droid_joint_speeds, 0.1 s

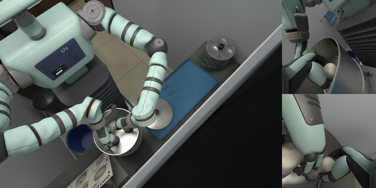R joints 111 37 -109 116 98 -94 165, 427 -78 262, 0 0 -100, 86 -52 1, 44, tips 15 12 105, 19 68 105, 4 69 105. L joints 75 36 -66 83 140 -88 -39, 430 13 261, -1 0 -100, 52 86 0, 44, tips 12 -10 105, 18 -66 105, 3 -66 105. Torso joints 371. Base. Camera 611 15 989, -31 20 -93, 68 73 -7

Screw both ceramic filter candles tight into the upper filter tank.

[-0.45, 0.62, 0.29, 0.41, -1.29, 0.71, -1.83, 0.41, 0.000, 0.000, 0.000, 0.002, 0.017, 0.000, 0.000, 0.022, 0.001, 0.01, 0.53, -0.25, 0.96, -1.35, 1.44, 1.85, 0.41, -0.002, 0.017, -0.001, 0.003, -0.022, 0.000, -0.002, -0.021, 0.001, 0.000, 0.000, 0.000, 0.00]
